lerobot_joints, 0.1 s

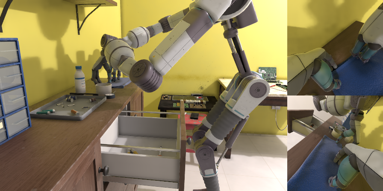R joints 97 57 -99 97 113 -43 -57, 664 -215 249, 0 3 -100, 18 98 3, 59, tips 21 19 153, 30 98 155, 6 99 154. L joints 62 14 -48 98 24 -97 44, 689 -48 254, -26 3 -97, -96 10 26, 44, tips 21 -26 153, 30 -91 155, 6 -91 154. Torso joints 481. Camera 233 1221 520, 16 -95 -26, -99 -16 -1
{"right_j1.pos": 97.2, "right_j2.pos": 56.8, "right_j3.pos": -98.5, "right_j4.pos": 96.7, "right_j5.pos": 112.8, "right_j6.pos": -42.7, "right_j7.pos": -57.2, "right_grip.pos": 49, "right_thumb_x.pos": 21.4, "right_thumb_y.pos": 19.3, "right_thumb_z.pos": 153.1, "right_index_x.pos": 29.7, "right_index_y.pos": 98.2, "right_index_z.pos": 154.8, "right_middle_x.pos": 6.4, "right_middle_y.pos": 98.6, "right_middle_z.pos": 154.3, "left_j1.pos": 61.7, "left_j2.pos": 14.4, "left_j3.pos": -48.4, "left_j4.pos": 97.8, "left_j5.pos": 23.9, "left_j6.pos": -96.7, "left_j7.pos": 44.2, "left_grip.pos": 37, "left_thumb_x.pos": 21.2, "left_thumb_y.pos": -25.9, "left_thumb_z.pos": 153.2, "left_index_x.pos": 29.8, "left_index_y.pos": -90.5, "left_index_z.pos": 154.7, "left_middle_x.pos": 6.2, "left_middle_y.pos": -90.6, "left_middle_z.pos": 154.4, "t1.pos": 480.7}

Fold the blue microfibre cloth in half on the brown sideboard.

{"right_j1.pos": 96.9, "right_j2.pos": 57.3, "right_j3.pos": -98.2, "right_j4.pos": 96.5, "right_j5.pos": 113.2, "right_j6.pos": -43.0, "right_j7.pos": -58.0, "right_grip.pos": 50, "right_thumb_x.pos": 21.3, "right_thumb_y.pos": 18.0, "right_thumb_z.pos": 152.9, "right_index_x.pos": 29.7, "right_index_y.pos": 97.6, "right_index_z.pos": 154.8, "right_middle_x.pos": 5.4, "right_middle_y.pos": 98.5, "right_middle_z.pos": 154.3, "left_j1.pos": 61.8, "left_j2.pos": 14.3, "left_j3.pos": -48.5, "left_j4.pos": 97.3, "left_j5.pos": 24.0, "left_j6.pos": -96.8, "left_j7.pos": 44.1, "left_grip.pos": 39, "left_thumb_x.pos": 21.4, "left_thumb_y.pos": -26.3, "left_thumb_z.pos": 153.2, "left_index_x.pos": 29.8, "left_index_y.pos": -93.5, "left_index_z.pos": 155.7, "left_middle_x.pos": 5.4, "left_middle_y.pos": -90.7, "left_middle_z.pos": 155.2, "t1.pos": 480.3}
